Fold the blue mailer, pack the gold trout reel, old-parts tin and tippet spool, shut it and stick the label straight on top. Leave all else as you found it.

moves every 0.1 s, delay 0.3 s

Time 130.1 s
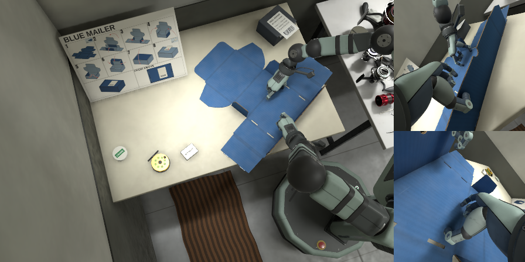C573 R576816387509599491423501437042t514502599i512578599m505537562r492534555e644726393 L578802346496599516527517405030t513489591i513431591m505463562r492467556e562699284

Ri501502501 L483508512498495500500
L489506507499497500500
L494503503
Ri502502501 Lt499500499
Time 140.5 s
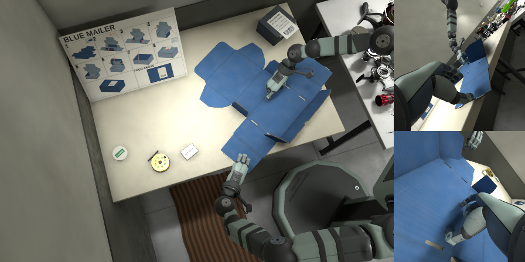C573 R576816387508599491423501436041t512502599i513576600m505537562r492534555e643726393 L539806310522584550466554423043t513488605i517433606m503433605r490433602e550730236

L500511501501500499500t500499500i500501500m500501500
L500521501502500499500
L500526501502500499500
Ri500503502 L501523503i500499500m500499500
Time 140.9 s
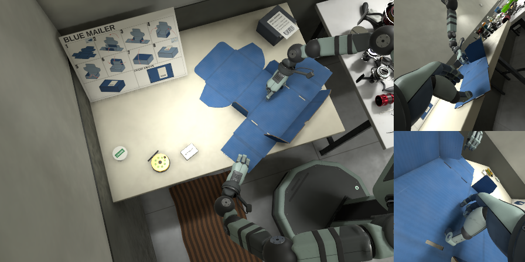C573 R576816387508599491423501436041t512502598i513576599m505537562r492534555e643726393 L539806310522584550466554423032t513483604i517438605m503438605r490436602e550730236

Ri499504502 L505515507501500500500
L509505511
L511498513
Rt499499501 L510495513
